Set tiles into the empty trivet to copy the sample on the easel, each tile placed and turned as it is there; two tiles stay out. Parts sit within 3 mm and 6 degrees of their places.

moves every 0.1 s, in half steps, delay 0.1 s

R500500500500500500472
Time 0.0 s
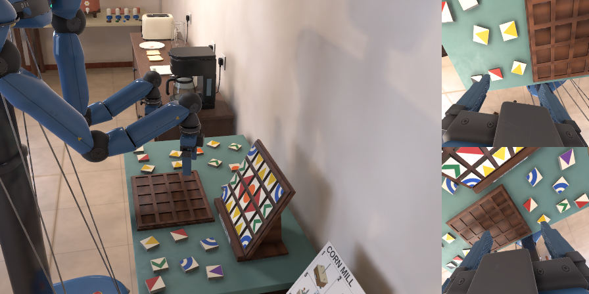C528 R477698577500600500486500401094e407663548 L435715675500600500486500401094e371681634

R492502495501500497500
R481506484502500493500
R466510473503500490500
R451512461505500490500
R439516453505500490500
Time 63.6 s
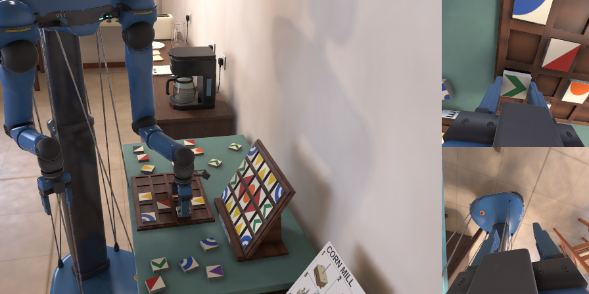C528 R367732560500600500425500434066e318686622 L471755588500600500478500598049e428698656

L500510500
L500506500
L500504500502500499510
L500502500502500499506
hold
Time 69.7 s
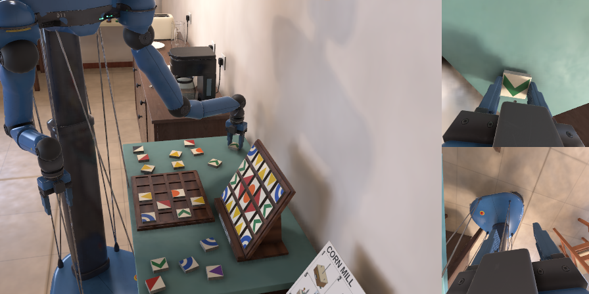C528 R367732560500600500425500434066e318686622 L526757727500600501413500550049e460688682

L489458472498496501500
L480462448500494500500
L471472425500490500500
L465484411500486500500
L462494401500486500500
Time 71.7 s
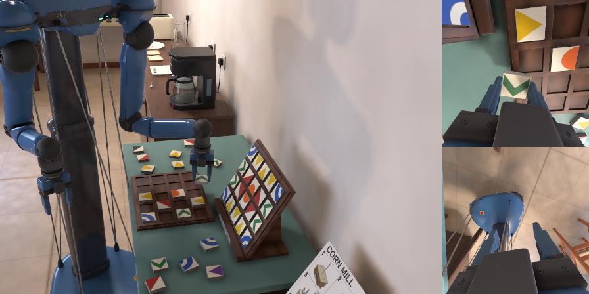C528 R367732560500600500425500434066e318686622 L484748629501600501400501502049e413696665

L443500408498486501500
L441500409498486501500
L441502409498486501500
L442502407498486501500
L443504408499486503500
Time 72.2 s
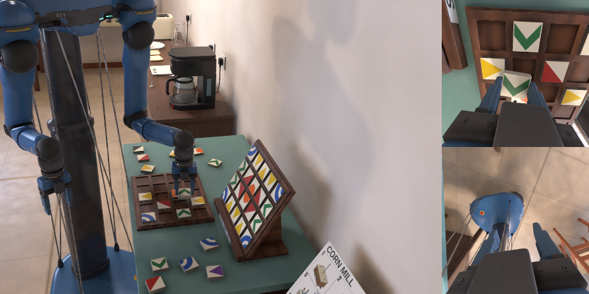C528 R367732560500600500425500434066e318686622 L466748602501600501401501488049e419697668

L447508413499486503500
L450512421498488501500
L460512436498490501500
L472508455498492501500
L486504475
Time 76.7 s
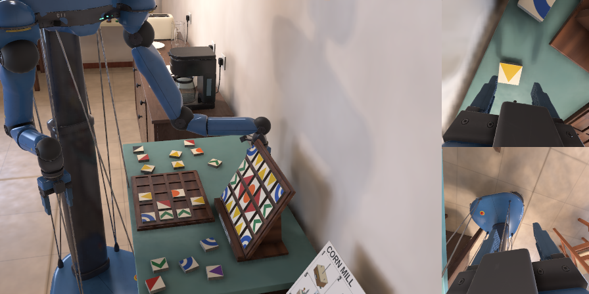C528 R367732560500600500425500434066e318686622 L547751649499600500418499443066e468688655

hold
L500500500502500499500
hold
hold
L502516499
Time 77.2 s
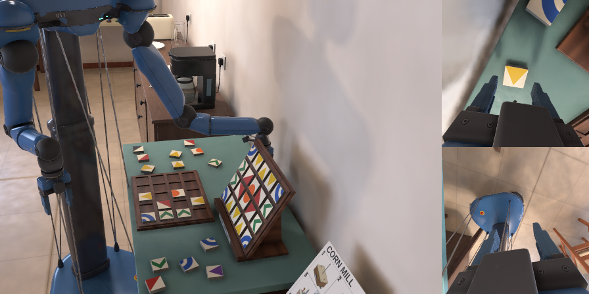C528 R367732560500600500425500434066e318686622 L548751649500600500418500443066e469687655

L502532499
L500534500497500499500
L500530500
L500524500500500500500
L500514500500500500478
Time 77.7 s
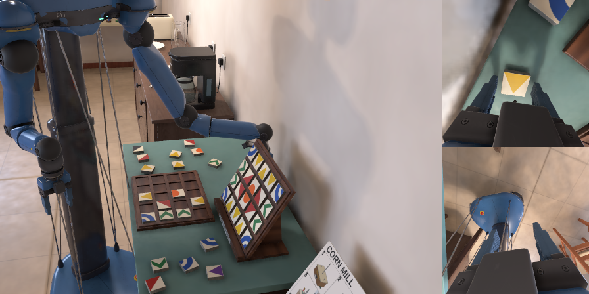C528 R367732560500600500425500434066e318686622 L548760649500600500418500443066e470687655

hold
hold
hold
hold
hold
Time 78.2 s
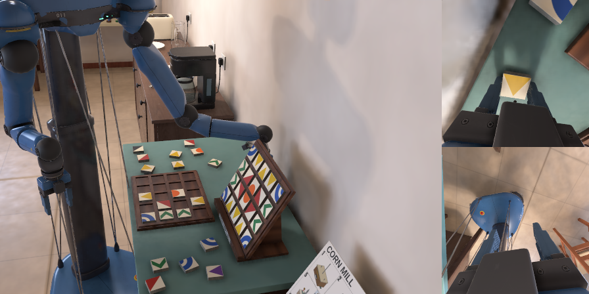C528 R367732560500600500425500434066e318686622 L548760649500600499418500443049e470687655

L500496500
L500484500500500500490
L499468498500502500500
L490460495500510500500
L476458492500520500500
L451464485500536500500
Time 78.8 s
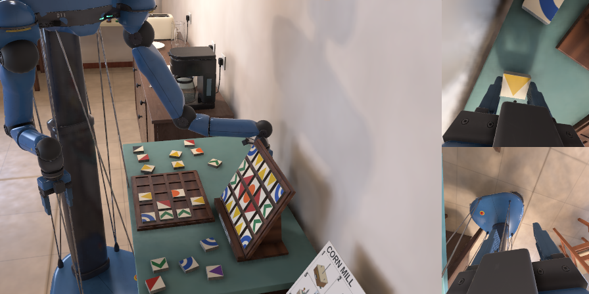C528 R367732560500600500425500434066e318686622 L546752648500600499414500449049e466689655

L434472479500552500500
L423484474500562500500
L418492472501568502500
L416498471501568502500
L416500471500568500500
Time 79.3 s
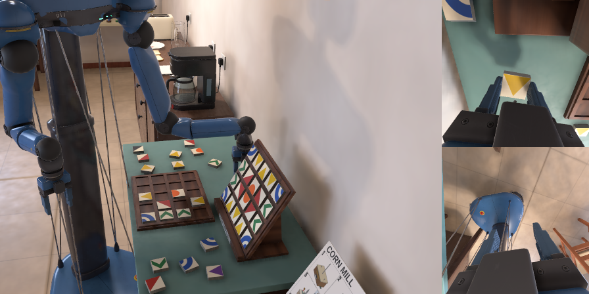C528 R367732560500600500425500434066e318686622 L523748640500600500401500512049e446695655

L416500473498568501500
L416500473499566503500
L417500470500566500500
L417502470500568500500
L419504469498568501500
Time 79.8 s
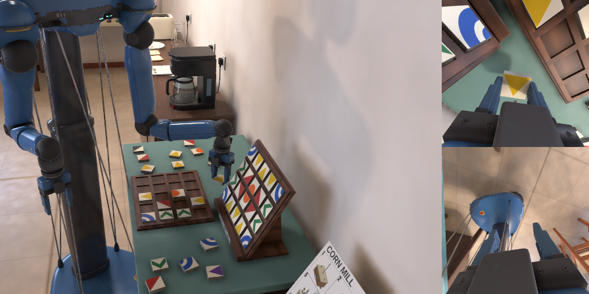C528 R367732560500600500425500434066e318686622 L500748632500600500428500570049e426698658

L421504468499566503500
L424508470501564502500
L432512473500558500500
L446512478498546501500
L464508484498532501500
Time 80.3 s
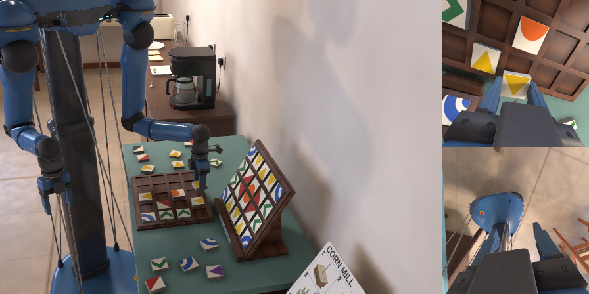C528 R367732560500600500425500434066e318686622 L483750625500600500471500596049e414697666

L481504490498516501500
hold
hold
hold
L499510503
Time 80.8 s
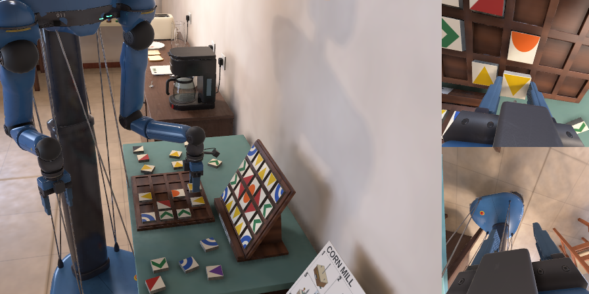C528 R367732560500600500425500434066e318686622 L480751624500600500478500597049e413696667

L497520503502498499500
L499522503
L500518500
L500514500
L500510500
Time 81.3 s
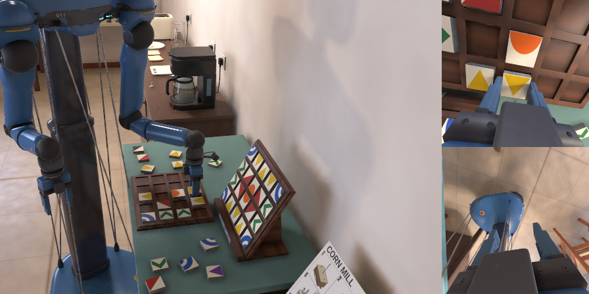C528 R367732560500600500425500434066e318686622 L480756625500600500477500597049e412696667

L500506500
L500506500500500500510
L500502500500500500506
hold
hold
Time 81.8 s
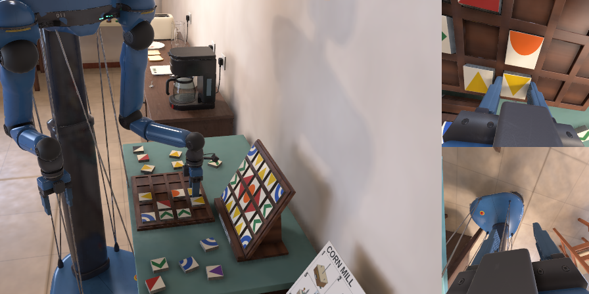C528 R367732560500600500425500434066e318686622 L480757625500600500477500597053e412696667

hold
L500500500
L500498500
L500484500
L503472501500498500500
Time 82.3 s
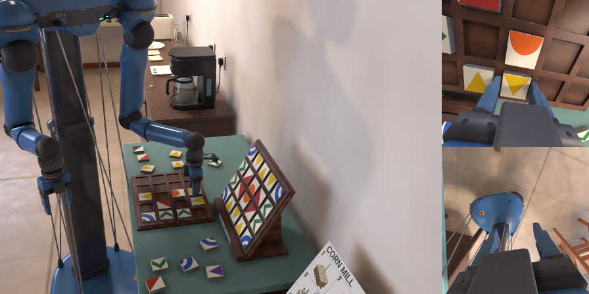C528 R367732560500600500425500434066e318686622 L480755625500600500477500597055e412696667

L513466506499492503500
L528466513500482504511
L549468522498470505500
L565474528497460508500
L576484530497454508500
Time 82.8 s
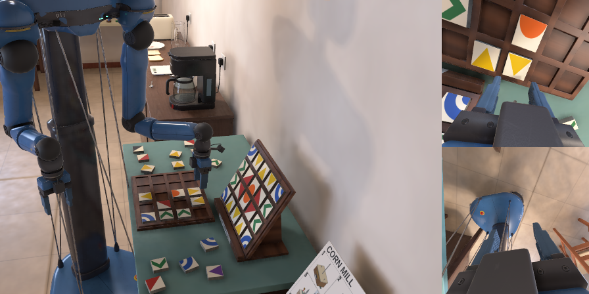C528 R367732560500600500425500434066e318686622 L492747630495600497452500588066e419697661

L583488530497452508500
L586492527495450508500
L587492520494450507500
L589494515494450507500
L592494511493450505500
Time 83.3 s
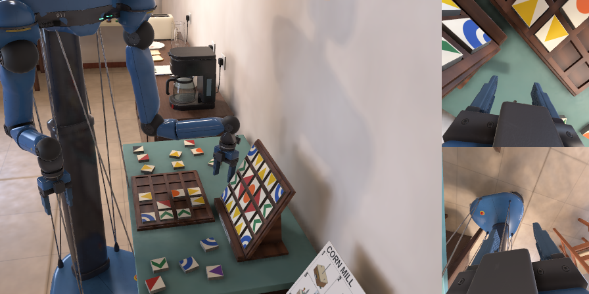C528 R367732560500600500425500434066e318686622 L514745636491599489420499560066e441697656

L594494511493450503500
L594494509493450503500
L594496504493450503500
L595496502492452501500
L594496498491450499500
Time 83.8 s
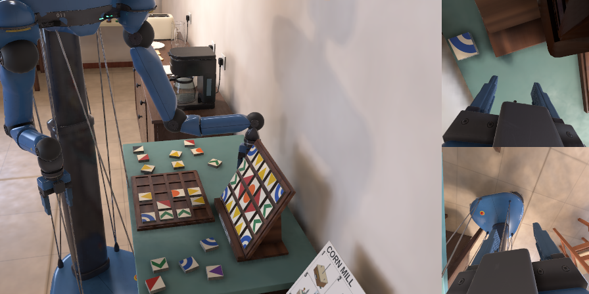C528 R367732560500600500425500434066e318686622 L543744637496597476401499511066e463690656

L590496489491450499500
L582502464491454499500
L574508441490460497500
L551518422492472497500
L532524417494486496500
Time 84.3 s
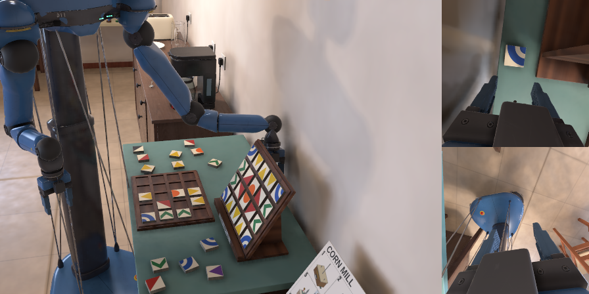C528 R367732560500600500425500434066e318686622 L561746626506595469403499476066e478681652

L515522430494494496500
L509516451
L503510475
hold
L497500499
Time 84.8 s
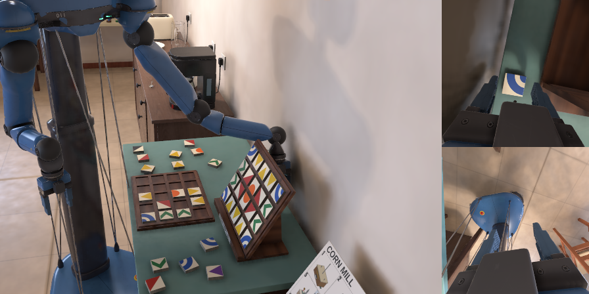C528 R367732560500600500425500434066e318686622 L564750615509594467404500473066e482678648

hold
hold
hold
L500516500
L500532500497502499500
L500536500
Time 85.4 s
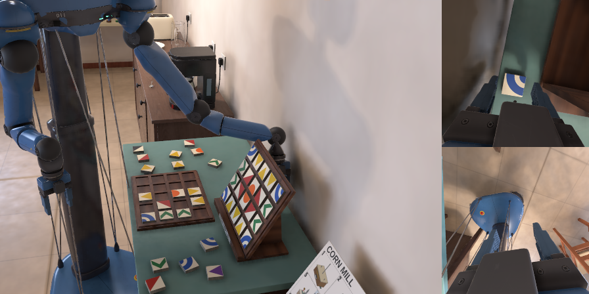C528 R367732560500600500425500434066e318686622 L564754614508594466403500474066e483677648

L500532500
L500522500
L500512500
L500504500
hold
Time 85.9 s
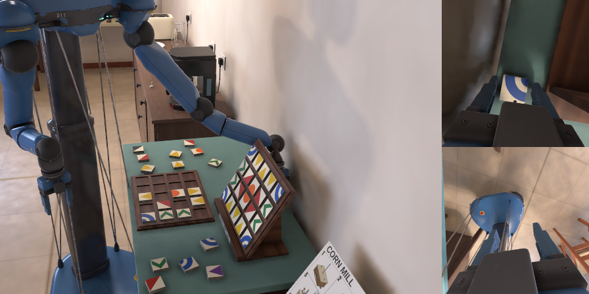C528 R367732560500600500425500434066e318686622 L564759614509594466403500475066e485675648

hold
L500500500500500500478
hold
hold
hold
hold
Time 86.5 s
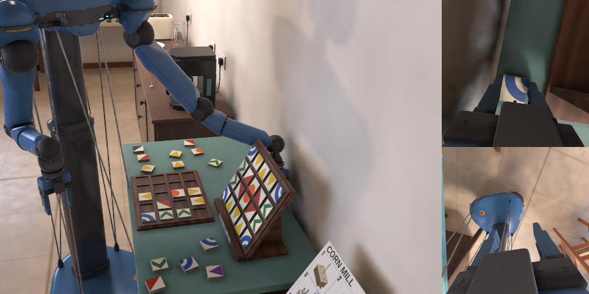C528 R367732560500600500425500434066e318686622 L564759614509594466403500475049e485675648

hold
L500490500500500500491
L500474500
L498462507
L495458519500498500500
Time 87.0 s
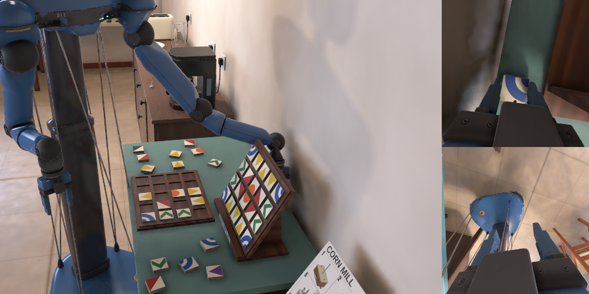C528 R367732560500600500425500434066e318686622 L564753615509594466403500474049e483678648

L490458540500494500500
L484460564500488500500
L477464578500482500500
L465470580500474500500
L454476569500466500500
